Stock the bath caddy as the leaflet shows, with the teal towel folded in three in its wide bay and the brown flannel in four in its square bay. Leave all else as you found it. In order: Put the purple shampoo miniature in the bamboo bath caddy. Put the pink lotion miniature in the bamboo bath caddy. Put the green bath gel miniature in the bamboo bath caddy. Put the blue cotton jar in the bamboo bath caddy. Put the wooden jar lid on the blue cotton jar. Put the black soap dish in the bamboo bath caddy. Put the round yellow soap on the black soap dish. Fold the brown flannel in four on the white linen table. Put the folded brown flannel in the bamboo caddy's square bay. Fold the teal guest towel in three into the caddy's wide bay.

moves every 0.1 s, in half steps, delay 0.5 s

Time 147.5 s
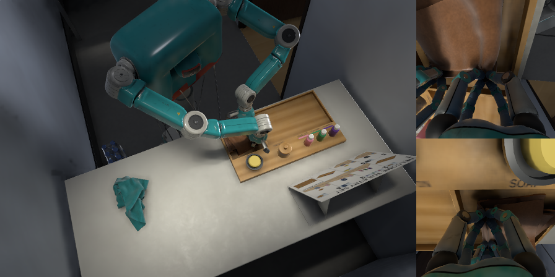C565 R535832401494599514409489540007t500491623i509500623m500512622r489500623e470757383 L525832421504599486409510540006t500510623i510500623m500491623r490500621e566749479

R510500500 L508504506
R514500501 L509504507
R513500503 L509504507
R507498501 L507502508
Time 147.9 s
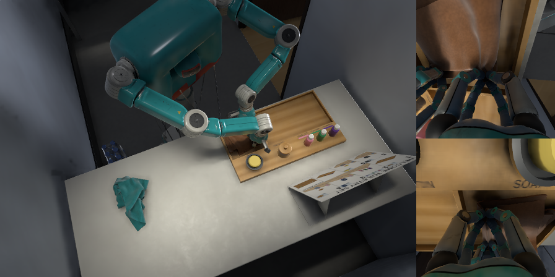C565 R536832401495599513409490539007t500491623i509500623m500512622r489500623e470757383 L525832422505599486409510540006t500510623i510500623m500491623r490500621e566749478

R500496497 L503502505
R492494494 L502502504
R488494493 L500500503
R486498492
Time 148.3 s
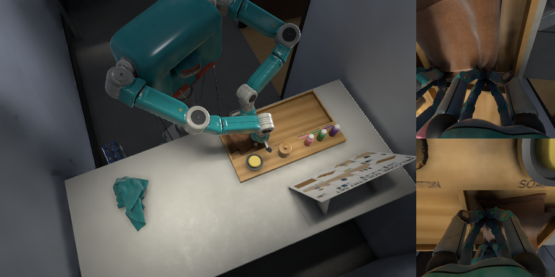C565 R538832402494599513409490540007t500491623i509500623m500512622r489500623e472757386 L526831422505599486409510540006t500510623i510500623m500491623r490500621e567749479

R483504492 L499504504
R484508495 L499506504
R488508496 L499508504
R492504497500500500500
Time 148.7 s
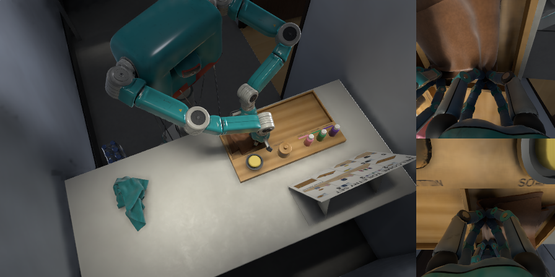C565 R537830401495599513409490540007t500491623i509500623m500512622r489500623e471756384 L527831422505599486409510540006t500510623i510500623m500491623r490500621e567748480

hold
hold
hold
L499502502500500500500
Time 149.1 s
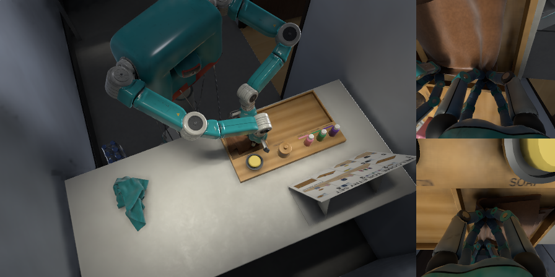C565 R534831401495599513409490540007t500491623i509500623m500512622r489500623e469757380 L527831422505599486409510540006t500510623i510500623m500491623r490500621e567748480

hold
hold
hold
hold
